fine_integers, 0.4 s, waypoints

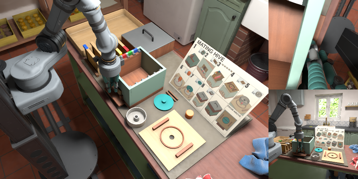R 373 -122 102, -1 0 -100, -48 -88 0, 23. Camera 85 -747 942, 35 52 -78, 83 -56 0
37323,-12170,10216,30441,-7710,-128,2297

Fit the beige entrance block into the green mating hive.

37315,-12169,9259,30431,-7690,-112,0
